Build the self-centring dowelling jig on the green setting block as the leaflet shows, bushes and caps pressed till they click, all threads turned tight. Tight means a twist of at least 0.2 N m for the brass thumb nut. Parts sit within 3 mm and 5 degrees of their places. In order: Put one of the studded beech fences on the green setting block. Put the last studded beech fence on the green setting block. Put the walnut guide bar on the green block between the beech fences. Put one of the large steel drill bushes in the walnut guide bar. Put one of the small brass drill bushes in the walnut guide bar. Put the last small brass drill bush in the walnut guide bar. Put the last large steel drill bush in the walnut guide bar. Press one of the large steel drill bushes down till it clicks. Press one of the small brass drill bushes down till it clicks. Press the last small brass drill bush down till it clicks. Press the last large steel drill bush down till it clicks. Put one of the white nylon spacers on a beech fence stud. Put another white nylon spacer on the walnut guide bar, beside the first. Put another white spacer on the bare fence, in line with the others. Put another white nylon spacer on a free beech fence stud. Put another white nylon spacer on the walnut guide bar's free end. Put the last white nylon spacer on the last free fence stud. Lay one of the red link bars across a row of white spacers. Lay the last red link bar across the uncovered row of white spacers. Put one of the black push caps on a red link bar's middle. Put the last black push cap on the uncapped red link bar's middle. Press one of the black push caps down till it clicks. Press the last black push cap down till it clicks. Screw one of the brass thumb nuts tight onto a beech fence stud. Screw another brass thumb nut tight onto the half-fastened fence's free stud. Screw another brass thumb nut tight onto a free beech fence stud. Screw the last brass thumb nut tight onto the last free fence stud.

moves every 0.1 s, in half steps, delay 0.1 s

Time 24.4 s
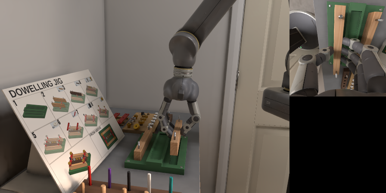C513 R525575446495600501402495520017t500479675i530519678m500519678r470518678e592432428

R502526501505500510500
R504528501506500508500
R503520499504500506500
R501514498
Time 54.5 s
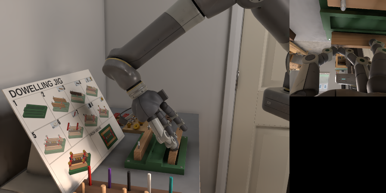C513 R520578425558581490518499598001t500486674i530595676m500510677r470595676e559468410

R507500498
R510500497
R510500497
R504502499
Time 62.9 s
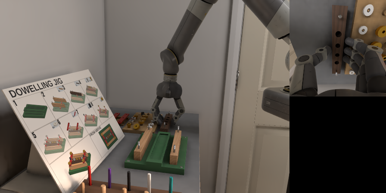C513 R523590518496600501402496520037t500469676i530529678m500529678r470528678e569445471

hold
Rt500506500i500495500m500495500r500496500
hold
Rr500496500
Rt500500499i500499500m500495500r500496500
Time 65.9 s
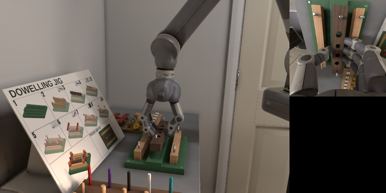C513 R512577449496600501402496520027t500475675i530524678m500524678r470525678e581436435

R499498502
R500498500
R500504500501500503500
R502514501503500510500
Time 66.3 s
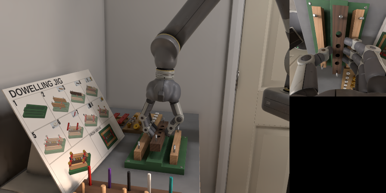C513 R512577449496600501402496520027t500475675i530524678m500524678r470525678e582436435

R504520501504500512500
R506520500505500510500
R504518499504500506500
R500514500
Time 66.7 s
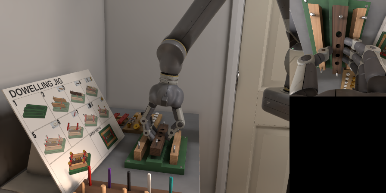C513 R512581449488599504403488520027t500475675i530524678m500524678r470525678e582436434

R500510500
R503504499
R503502497498500499500
R499504497498500495500
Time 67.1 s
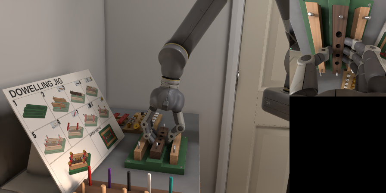C513 R512583449488599505403487520027t500475675i530524678m500524678r470525678e581437433

R496506501496500492500
R497508503496500492500
R499506504495500496500
hold
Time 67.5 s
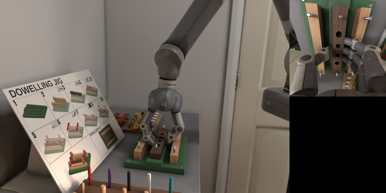C513 R512584449492600502402492520027t500475675i530524678m500524678r470525678e578438434

R500502500500500500500
hold
hold
Rt500510497i500494498m500494498r500494498
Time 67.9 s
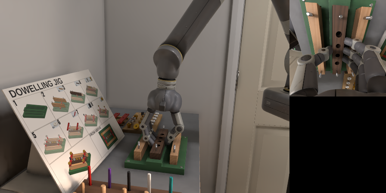C513 R512584449493600501402493520027t500475675i530524678m500524678r470525678e577438435

Rt500501500i500499500m500499500r500499500
Rt500499500i500501500m500501500r500501500
Rt500497500i500503500m500503500r500503500
Rr500503500
hold
Ri500501500r500501500
Rt500498500r500499500
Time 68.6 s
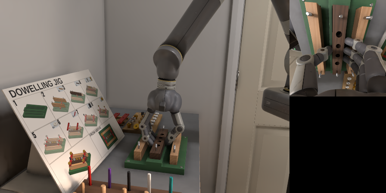C513 R512585449493600501402493520033t500472676i530528678m500528678r470528678e577438435

R500494500r500499500
R500482500
R502472501
R502470501
R500476500r500501500
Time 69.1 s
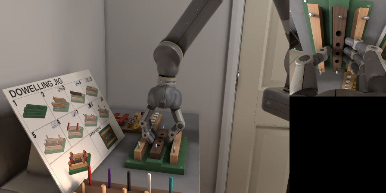C513 R512581449493600501402493520034t500471676i530528678m500528678r470527678e580437435

R497488501t500499500
hold
R500500500
hold
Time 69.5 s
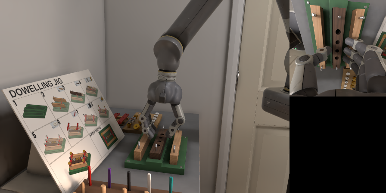C513 R512578449493600501402493520035t500470676i530528678m500528678r470528678e582435436

Rt500498501i500504501m500503501r500504501
Rt500484505i500524505m500516504r500525505
Rt500462506i500559500m500538505r500561499
Rt500447501i500574488m500552500r500574489
Rt500452496i500564480m500547495r500563480
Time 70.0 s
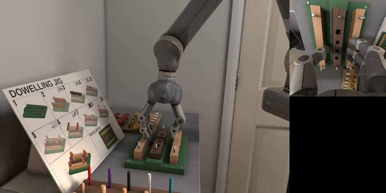C513 R512578449493600501402493520065t500456680i530552683m500544683r470554683e582435436

hold
Rt500484495i500518488r500516490
Ri500511492m500504499r500512491
Ri500508494r500509493
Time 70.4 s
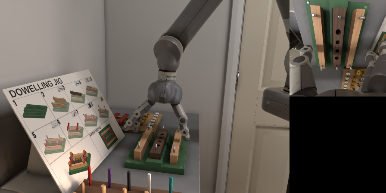C513 R512578449493600501402493520153t500411677i530615664m500589678r470615664e582435436

R499494502t500505499i500507495m500492500
R499482504500502500500t500511499m500488500
R492472516500508500500t500511500i500501499m500489500r500501499
R482466538500512500500t500510500m500489500
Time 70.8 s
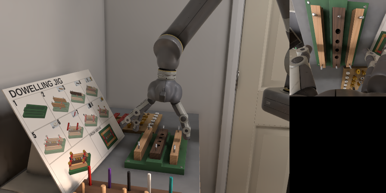C513 R512576449493600501402493521146t500414676i530625657m500583679r470624658e583435436

R472472562501518498500t500508500m500489500
R463482580501524498500t500507500m500489500
R458492593500530500500t500506500m500489500
R455498597498534499500t500506500m500489500
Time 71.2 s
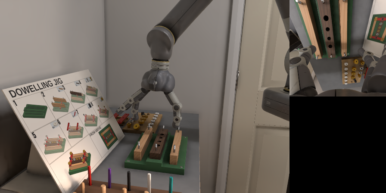C513 R506570462494600502406493534121t500425676i530624657m500569678r470624657e581435439

R455500598500536500500t500507500m500489500
R455500598500538500500t500508499m500489500
R456500595500538500500t500508499m500488500
R455502597500536500500t500509500m500488500
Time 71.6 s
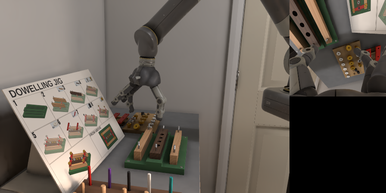C513 R496570484495600503419494559101t500432676i530624657m500556678r470624657e570442445

R458508589500532500500t500509500m500488500
R464516578502526501500t500509500m500488500e455546524
R472528562501520503500t500509500m500488500e458544521
R480542544501516503500t500509500m500488500
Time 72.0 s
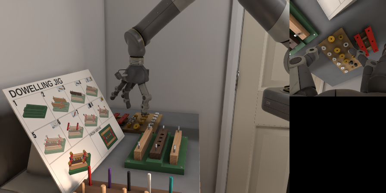C513 R487572503497600504436495577078t500442676i530624657m500542678r470625657e559453452

R487546531502512501500t500511500m500487500
R493540514500508500500t500511500m500489500
R499526504499504502500t500512500m500494500
R501512498501502503500t500512500m500497500
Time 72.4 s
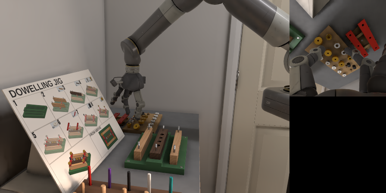C513 R483581511498600504444495583052t500453676i530624657m500528678r470625657e552461455

Rt500512500
Rt500513500
Rt500502499m500496499
Rt500506498i500496503m500488496r500496503
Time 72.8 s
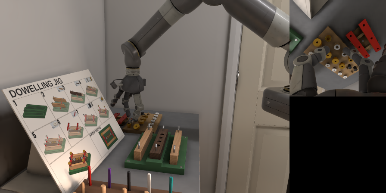C513 R483582511497600505445494583036t500466676i530624657m500525678r470625657e552461455

Rt500502500i500501500m500499500r500500499
Rt500509498i500498502m500492497r500498502
Rt500501501i500502498m500507502r500503498
Rt500502500i500501499
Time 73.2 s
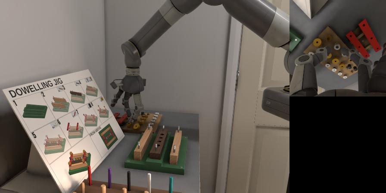C513 R483582511497600505445494583025t500471675i530623658m500519677r470623658e552461455

Rt500500501m500507502
R502502501
R502508501
R500516500
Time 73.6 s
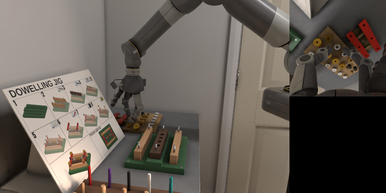C513 R484583511497600505445494583029t500473676i530624657m500524678r470625657e552461455

R500520500
R500520500
R500518500
R500512500
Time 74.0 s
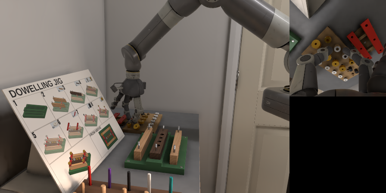C513 R484586511497600505445494583028t500473676i530624657m500524678r470625657e550463456

R500506500
hold
hold
hold
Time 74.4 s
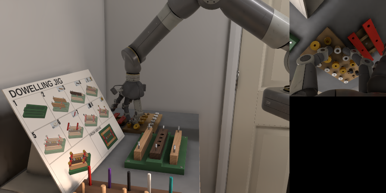C513 R484588511497600505445494583028t500473676i530624657m500524678r470625657e550464456

Rt500505500m500495500
hold
Rt500505500m500495500
Rt500505500m500495500
Rt500505500m500495500
Rt500502499m500497498
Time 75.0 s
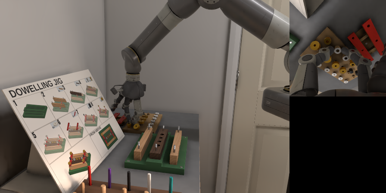C513 R484588511497600505445494583019t500478676i530624657m500520678r470625657e550464456

Rt500505498i500496504m500491496r500497503
Rt500508496i500493506m500486494r500493506
R500496500i500493506m500486495r500491508
R500490500t500509497i500492506m500486495r500492506
